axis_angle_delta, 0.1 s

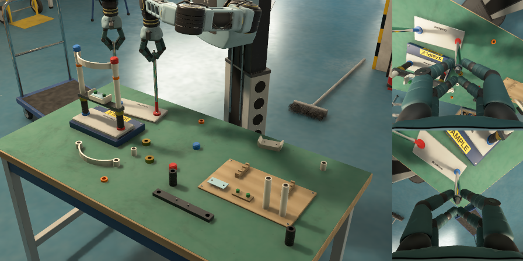R 435 -211 1025, 1 0 -100, 94 -34 1, 8, tips 18 -12 130, 19 12 130, -19 5 127, -19 -6 127. L 345 -12 1026, 0 0 -100, -74 67 0, 9, tips 19 13 130, 19 -12 130, -19 -6 128, -19 6 128. Base. Camera 1052 1642 1787, -41 -75 -52, -88 48 0

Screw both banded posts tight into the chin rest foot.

right position: -0.9 0.8 0.0; rotation: 0.01 0.01 -1.00 35.5; gripper: 0.0; thumb: 0.0 1.2 -0.5; index: 0.0 -2.0 -1.0; middle: 0.0 -1.1 -0.6; ring: 0.0 1.1 -0.6
left position: 0.4 -0.5 0.1; rotation: 0.00 0.00 -1.00 17.0; gripper: 0.0; thumb: 0.0 -0.9 -0.4; index: 0.0 1.4 -0.6; middle: 0.0 0.8 -0.4; ring: 0.0 -0.8 -0.4
base: 0.0 0.0 0.0
